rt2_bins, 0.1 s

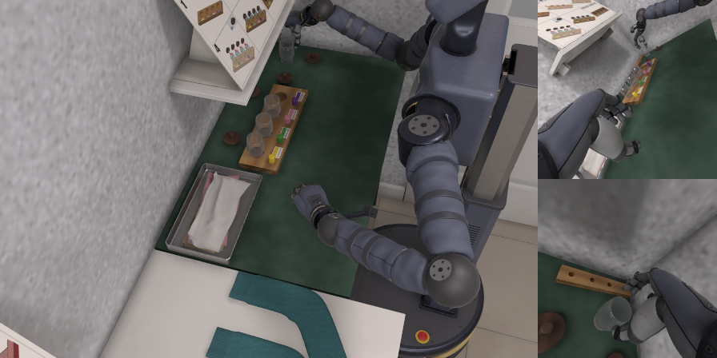R 602 -423 93, 16 -6 -98, 92 -34 18, 63, tips 15 8 124, 24 85 125, 6 85 125, -10 40 66, -22 39 59. L 299 269 157, 21 -27 -94, -57 74 -35, 40, tips 15 -19 124, 21 -74 125, 4 -74 126, -13 -75 122, -28 -77 110. Base. Camera 67 1087 1372, 24 -57 -79, -94 -33 -5

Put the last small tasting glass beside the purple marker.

0 128 128 124 128 128 128 89 128 128 128 128 128 128 128 128 128 128 128 128 128 128 128 128 128 128 128 128 128 149 128 128 128 128 128 128 128 128 128 128 128 128 128 128 128 128 128 128
